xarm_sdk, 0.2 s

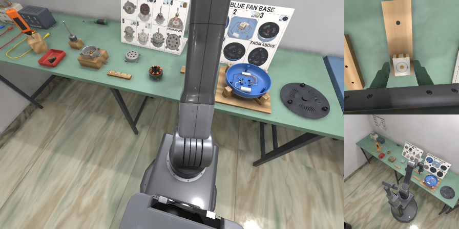R 560 25 858, 0 0 -100, 100 -1 0, 48. Base. Camera -103 18 1432, 50 13 -86, 26 -97 0
arm.set_servo_cartesian([559.7, 24.6, 858.4, 179.9, 0.0, 89.6])
arm.set_gripper_position(370)
base.move(0.0, 0.0, 0.0)

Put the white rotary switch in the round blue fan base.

arm.set_servo_cartesian([559.6, 24.5, 854.7, 179.9, 0.0, 89.6])
base.move(0.0, 0.1, 0.0)
